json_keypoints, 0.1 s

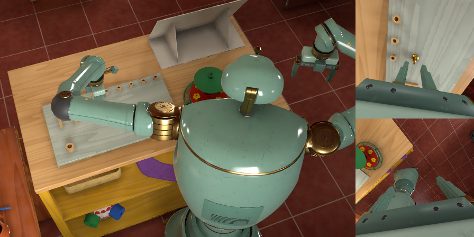R 340 -233 1170, 0 -1 -100, 0 -100 1, 110. L 352 547 868, 1 1 -100, -89 -46 -1, 32. Camera -683 128 2393, 54 5 -84, 12 -99 2
{"right": {"points": [339.8, -232.2, 1290.2, 340.0, -167.8, 1169.8, 339.9, -297.8, 1170.5]}, "left": {"points": [351.5, 546.1, 987.6, 329.4, 535.0, 867.4, 375.4, 558.9, 867.9]}}

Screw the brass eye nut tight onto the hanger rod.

{"right": {"points": [339.6, -232.4, 1290.1, 339.9, -168.0, 1169.8, 339.6, -298.0, 1170.5]}, "left": {"points": [351.8, 544.8, 979.0, 329.6, 533.4, 858.8, 375.3, 557.9, 859.2]}}
